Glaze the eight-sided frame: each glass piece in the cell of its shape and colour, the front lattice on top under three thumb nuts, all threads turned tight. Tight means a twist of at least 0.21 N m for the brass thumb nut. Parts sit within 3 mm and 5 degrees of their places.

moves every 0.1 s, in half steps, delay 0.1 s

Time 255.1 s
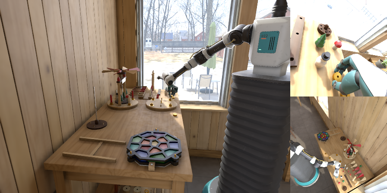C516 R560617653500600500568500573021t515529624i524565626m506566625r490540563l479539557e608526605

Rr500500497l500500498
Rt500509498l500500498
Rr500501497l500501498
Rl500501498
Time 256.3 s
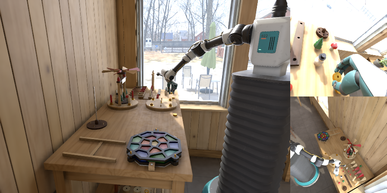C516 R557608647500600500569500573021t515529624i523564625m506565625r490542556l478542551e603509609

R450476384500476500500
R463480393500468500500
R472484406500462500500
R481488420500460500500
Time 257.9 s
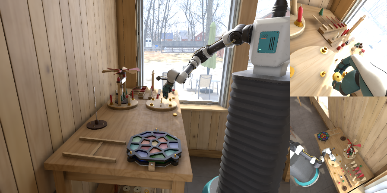C516 R540602589500600501476500597021t515529624i523564625m507565625r490543556l478542551e611527605

R488496436500456500500
R488496436500456500500
R487496438500456500500
R487496438498458502500
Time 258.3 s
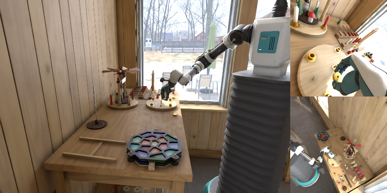C516 R537602577500600501450500586021t515529624i523564625m507565625r490543556l478542551e615537601

R487496438500458500500
R487496438500458500500
R488496436500456500500
R488496436500456502500
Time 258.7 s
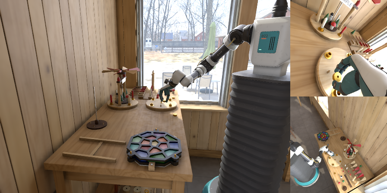C516 R535601566500600501428500569021t515529624i523564625m507565625r490543556l478542551e618544596

R490496436500456500500
R489496438500458500500
R487496438498458500500
R487496438498458502500
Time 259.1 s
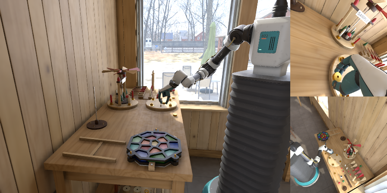C516 R533601555500600501413500549021t515529624i523564625m507565625r490543556l478542551e620548592

R487496438500456500500i500496499m499493497
R487494438500456500500
R488494436500456500500
R489496438500458500500
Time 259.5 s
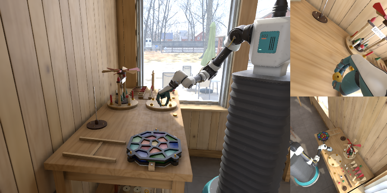C516 R530601543500600500402500519021t515529624i524564625m506565625r490543556l478542551e620553585

R489496438500458500500
R487496438500458500500
R488494436498456502500
R490496436500456500500
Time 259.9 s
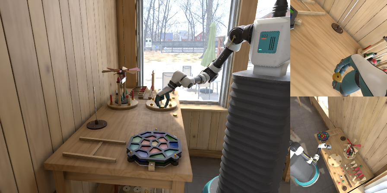C516 R528600533500600501400500495021t515529624i524564625m506565625r490543556l478542551e619556580

R489494438500458500500
R487494438500458500500
R487494438498456500500
R489496438500456500500
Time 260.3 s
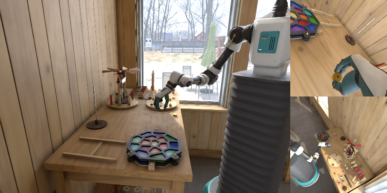C516 R525600519500600500407500464021t515529624i524564625m506565625r490543556l478542551e615559570

R489494438500456500500
R489496438500458502500
R489494438500458502500
R489494438500458500500
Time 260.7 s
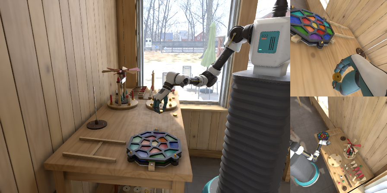C516 R523600509500600500419500442021t515529624i524564625m506565625r490543556l478542551e611560564

R489494438500456500500
R489494438500456500500
R489494440500456500500
R489494438500458500500
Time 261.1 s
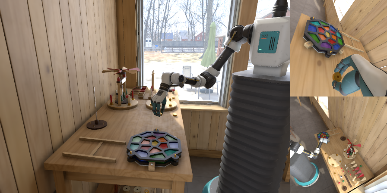C516 R521600496500600501441500419021t515529624i524564625m506565625r490543556l478542551e603559550

R489494438498458500500
R489494438498456500500
R489494440500456500500
R491494439500456502500
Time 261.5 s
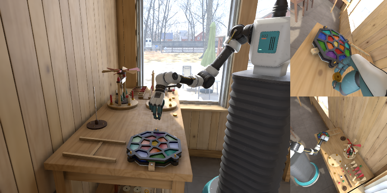C516 R518599486500600500462500407020t515529624i524564625m506565625r490543556l478542551e598556541

R491494441500460502500
R495494460500472500500
hold
hold
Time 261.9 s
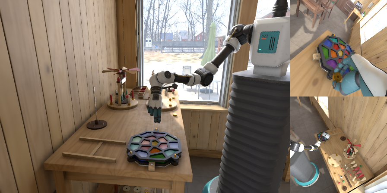C516 R516599475500600500487500401020t515529624i524564625m506565625r490543556l478542551e590550529

hold
hold
hold
hold
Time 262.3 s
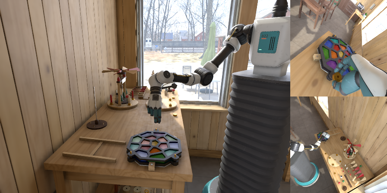C516 R516599475500600500488500401020t515529624i524564625m506565625r490543556l478542551e590549528

R502498500
hold
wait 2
R500496484500488502500
R495494468500478502500
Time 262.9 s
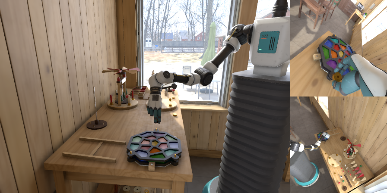C516 R516599476500600500489500401020t515529624i524564625m506565624r490543556l478542551e589549528

R496494464500476500500
R498494473500482500500
R503496488500490500500
R503494497
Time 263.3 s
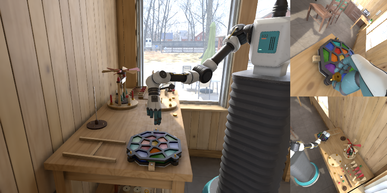C516 R515599470500600500502500400020t515529624i524564625m506565624r490543556l478542551e585543521

hold
hold
hold
R502512502
